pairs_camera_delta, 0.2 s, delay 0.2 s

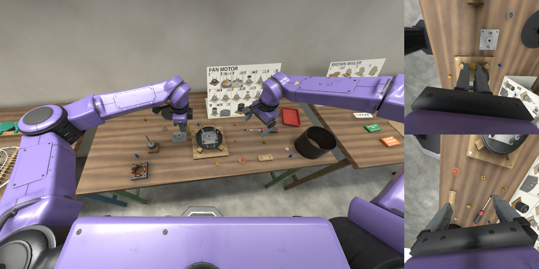R 240 -39 633, 0 55 84, -52 -72 46, 94. L -82 -32 636, 0 54 84, 6 -84 53, 15. Base. Head 0 57. Camera 714, 0 -54 -84

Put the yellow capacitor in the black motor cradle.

R: position x=+63 y=-14 z=+46 rotation rx=+0.1 ry=+9.0 rz=+13.6 | L: position x=+103 y=+19 z=-11 rotation rx=-0.1 ry=-4.6 rz=-7.3 grip=-15 | head pan=+0.0 tilt=-0.1
